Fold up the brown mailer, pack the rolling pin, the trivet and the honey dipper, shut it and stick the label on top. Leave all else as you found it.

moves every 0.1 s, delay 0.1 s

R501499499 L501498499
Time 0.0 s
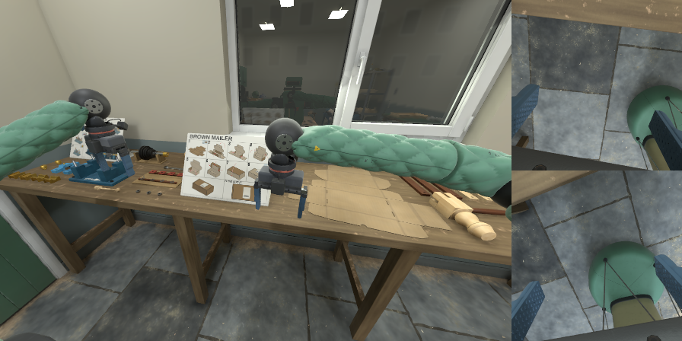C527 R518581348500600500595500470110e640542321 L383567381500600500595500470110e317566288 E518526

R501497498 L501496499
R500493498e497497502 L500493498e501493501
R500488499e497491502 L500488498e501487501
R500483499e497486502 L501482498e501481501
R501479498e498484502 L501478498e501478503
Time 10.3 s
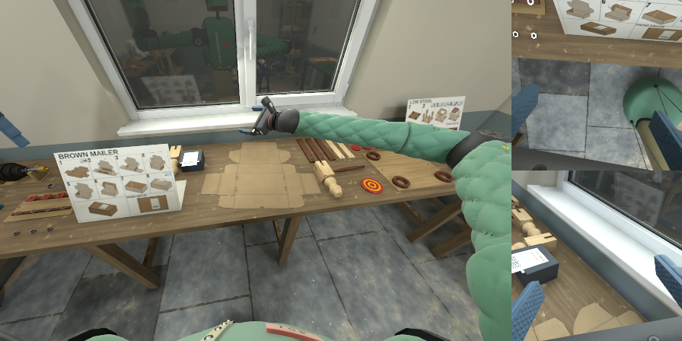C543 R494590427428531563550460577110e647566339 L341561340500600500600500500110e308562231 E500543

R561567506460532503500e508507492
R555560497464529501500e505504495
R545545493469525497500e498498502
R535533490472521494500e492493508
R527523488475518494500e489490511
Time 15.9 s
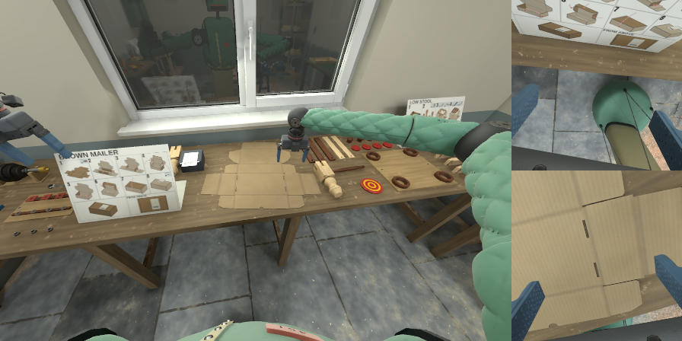C543 R544631408500600500600500501110e649559338 L354578345516599504598484508110e310578234 E500543

L516507505501499496500e501502510
L516507505501500496500e501502509
L518508505501500496500e501502510
L519508506501500497500e501502511
L520507506500500497500e501503512
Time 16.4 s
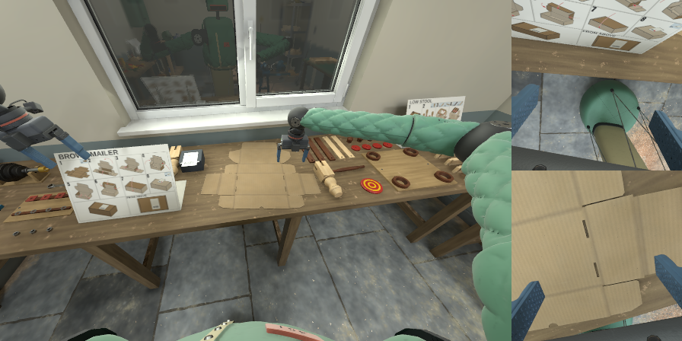C543 R544631408500600500600500501110e649559338 L363583349523597505597477509110e311584238 E500543

L521506507500500496500e502503515
L522506507501500496500e502504514
L524506507501500496500e503505516
L525505507501500496500e504505518
L525504507501501496500e504506518
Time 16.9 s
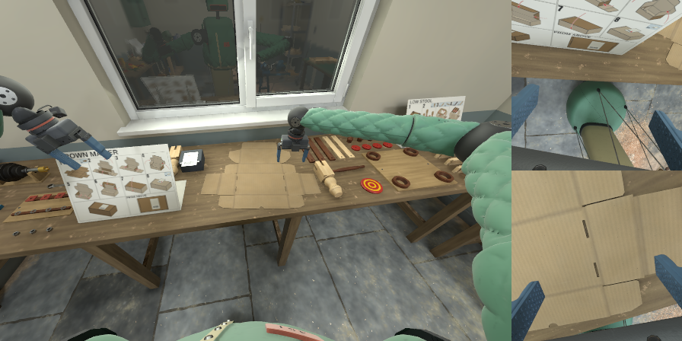C543 R544631408500600500600500501110e649559338 L374588354529595505595470509110e312588245 E500543

L526504506500501497500e505507521
L527503507500501497500e506509523
L529502507501501496500e506507522
L530501507501502496500e507508524
L529500506500502497500e508509526
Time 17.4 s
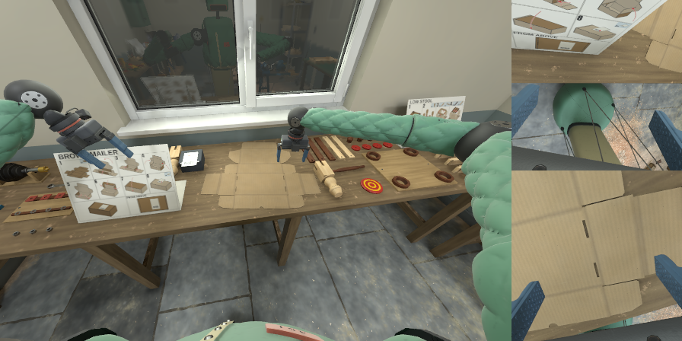C543 R544631408500600500600500501110e649559338 L389590358535593505593464507110e314591253 E500543

L531500506500501497500e508508526
L532500506501501497500e509508526
L532499505501502497500e510508527
L532498505500502497500e510506528
L532498505500502498500e510504529
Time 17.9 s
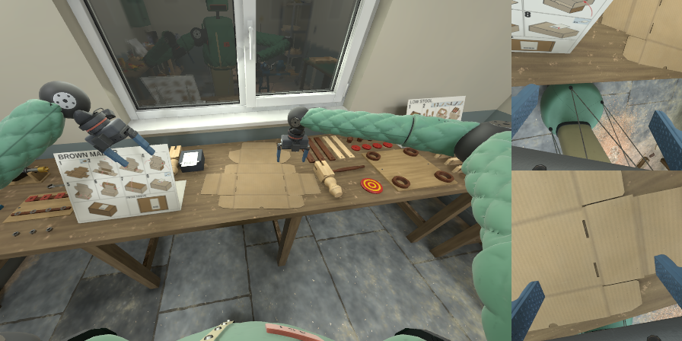C543 R544631408500600500600500501110e649559338 L405591362540592504591460503110e317592264 E500543

L532497504500503498500e510502529
L533496502500503498500e510502528
L533496502500502498500e510501527
L532496501500502499500e510499527
L532496500500503499500e511497528
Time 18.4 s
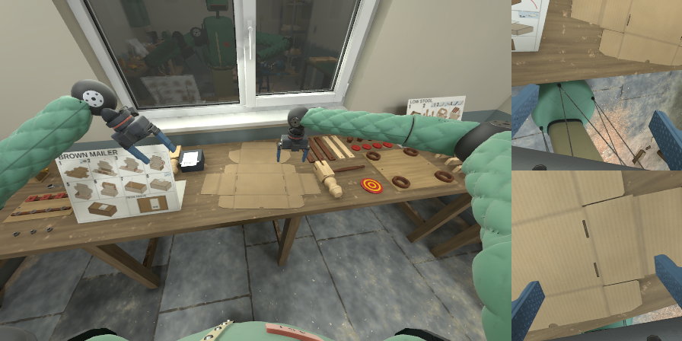C543 R543631408500600500600500501110e648559338 L422590365543590501590457500110e321591277 E500543

L533496500500503499500e511496528
L532495499500502500500e511494528
L531495498500502500500e511492527
L530495497500503500500e510491526
L529495496500503500500e511490526
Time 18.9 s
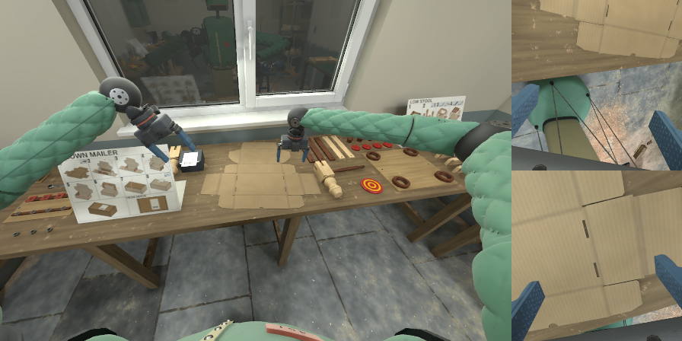C543 R543631408500600500600500501110e648559338 L439589365543590499590457495110e325587290 E500543

L528496496500502501500e511489525
L527496495500502501500e511487524
L526496494500502502500e511486524
L525496494500502502500e512485524
L524496494500502502500e512484523
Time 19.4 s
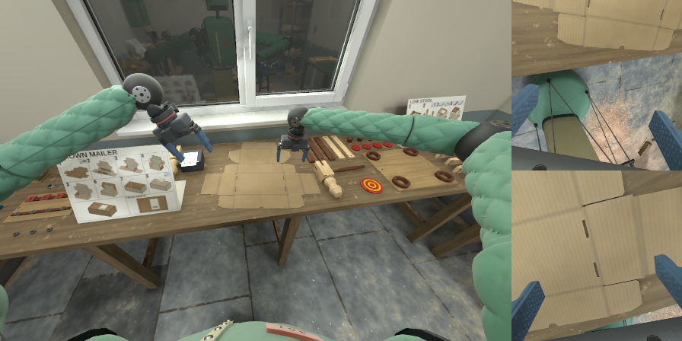C543 R543631408500600500600500501110e648559338 L454588363540591497591460492110e329578302 E500543

L521497494500502502500e509483519
L520498493500501502500e511484519
L519498493500501503500e512482520
L518499493500501503500e512480519
L516499493500501503500e510479516
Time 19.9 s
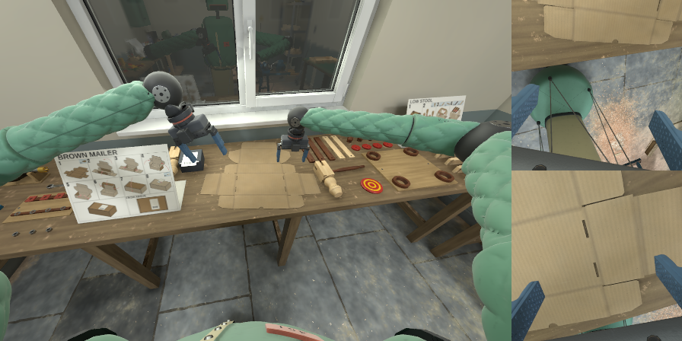C543 R543631408500600500600500501110e648559338 L464587360536593495593464489110e333567311 E500543

L514499493500501503500e510480515
L513499493500500503500e510479514
L511500493500500504500e509479513
L510500493500500504500e510479513
Re495503504 L509500493500500503500e509481511
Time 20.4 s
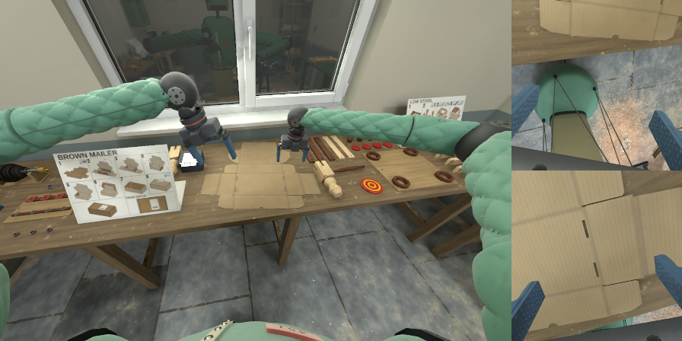C543 R543631408500600500600500501110e648559338 L471588357529595495595470489110e337555318 E500543

L507500494500500504500e509479510
L505500494500500504500e509479509
L505501494500500504500e510480509
L504501495501499504500e509481508
L503501495501499504500e507480506
